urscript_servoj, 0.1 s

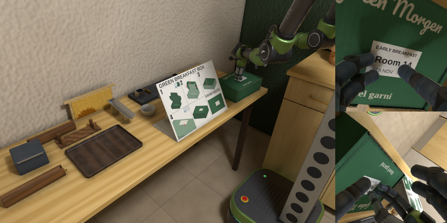R joints 29 2 85 26 -83 -165, 425 -274 165, -24 72 -65, -72 32 61, 50, tips 0 -34 145, 12 33 147, -12 33 146. L joints -35 15 61 52 -44 108, 487 -164 113, 7 -24 -97, 19 -95 25, 26, tips 0 17 145, 12 -29 149, -12 -22 148. Torso joints 838. Base. Camera -197 1154 794, 59 -58 -56, -70 -72 0
servoj([0.5054, 0.0422, 1.4859, 0.4593, -1.4511, -2.8865]) # right
rq_move(154) # right
set_thumb([0.000, -0.034, 0.145]) # right
set_index([0.012, 0.033, 0.147]) # right
set_middle([-0.012, 0.033, 0.146]) # right
servoj([-0.6102, 0.2679, 1.0707, 0.9103, -0.7723, 1.8811]) # left
rq_move(203) # left
set_thumb([0.000, 0.017, 0.145]) # left
set_index([0.012, -0.029, 0.149]) # left
set_middle([-0.012, -0.022, 0.148]) # left
set_torso([0.838])
set_base([0.000, 0.000, 0.0000])

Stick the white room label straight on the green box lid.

servoj([0.5098, 0.0472, 1.4914, 0.4478, -1.4897, -2.8790]) # right
set_index([0.012, 0.033, 0.146]) # right
servoj([-0.6634, 0.3951, 0.9468, 0.6775, -0.9014, 2.0060]) # left
rq_move(221) # left
set_index([0.012, -0.017, 0.147]) # left
set_middle([-0.012, -0.016, 0.147]) # left
set_base([0.000, 0.000, -0.0003])
